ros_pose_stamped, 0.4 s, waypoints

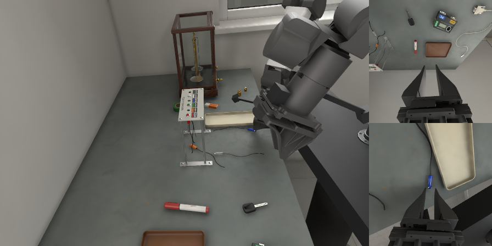R 267 -205 813, -2 -23 -97, -56 -80 20, 21. L 368 230 1090, 50 0 -87, 0 100 -1, 25. Camera 554 592 1445, -1 -81 -58, -99 9 -11
right_pose: {position: {x: 0.2671, y: -0.2054, z: 0.8128}, orientation: {x: 0.949, y: -0.295, z: 0.026, w: 0.112}}
right_gripper: {position: 0.0211}
left_pose: {position: {x: 0.3675, y: 0.2299, z: 1.0900}, orientation: {x: -0.003, y: 0.966, z: -0.003, w: 0.258}}
left_gripper: {position: 0.0249}

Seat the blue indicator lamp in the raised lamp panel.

right_pose: {position: {x: 0.2665, y: -0.2059, z: 0.7951}, orientation: {x: 0.949, y: -0.293, z: 0.025, w: 0.112}}
right_gripper: {position: 0.0209}
left_pose: {position: {x: 0.3674, y: 0.2300, z: 1.0900}, orientation: {x: -0.002, y: 0.966, z: -0.003, w: 0.259}}
